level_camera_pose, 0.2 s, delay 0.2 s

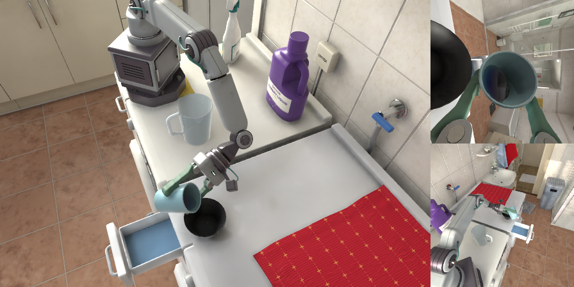R -91 674 373, -72 34 -60, -51 -85 13, 66. Camera 1687, 0 78 63, 100 0 0
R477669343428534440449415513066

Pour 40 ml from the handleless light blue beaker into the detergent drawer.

R477667343422522441466406509056
